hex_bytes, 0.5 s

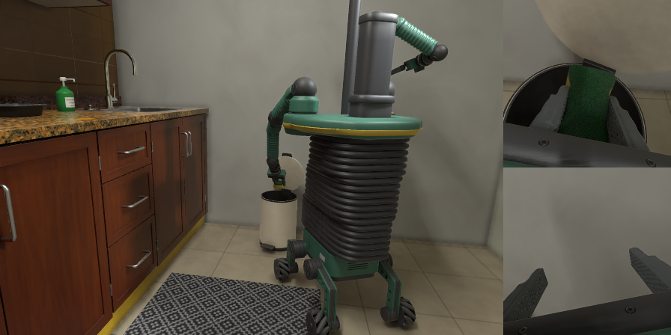R 793 -152 1755, -16 19 97, 92 -32 21, 110. L 195 561 2035, 24 70 67, 94 0 -34, 48. Base. Camera 992, 0 22 98, 100 -1 0

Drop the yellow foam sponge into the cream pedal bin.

7FD8007F48008008000008028067F980080080095F800800800
